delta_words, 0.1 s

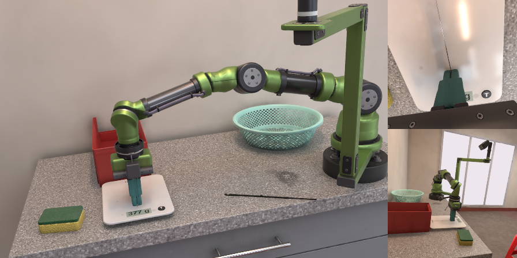R -180 510 924, 0 100 0, 98 0 22, 1. Camera 540, -2 34 94, 100 7 0

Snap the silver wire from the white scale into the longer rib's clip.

R right 3 near 15 tipaway 0 open 4
